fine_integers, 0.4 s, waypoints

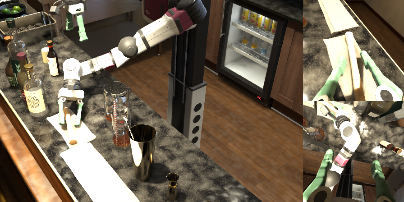R 517 53 289, 0 0 -100, 0 -100 0, 100. L 659 210 29, 46 63 -62, 89 -29 36, 39. Camera 1030 1240 904, -47 -65 -59, -81 59 0
51713,5294,28861,-31408,-12,-11,10000,65854,21018,2895,-20179,-17373,-12479,3887

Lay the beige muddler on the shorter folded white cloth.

51822,5380,28806,-31418,-19,6,10000,65890,21286,4583,-20090,-17453,-12381,3947
